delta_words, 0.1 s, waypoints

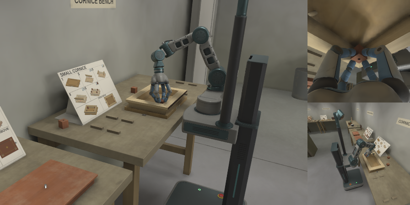R 73 556 1572, 12 93 -33, 90 -25 -36, 32, tips 0 -25 157, 25 0 157, 0 27 157, -26 0 157. Base. Camera 642, 2 34 94, 100 -5 0

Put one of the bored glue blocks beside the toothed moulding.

R left 1 down 7 tipaway 0 close 15t500505499i490502496m502488495r509502497 B500500500
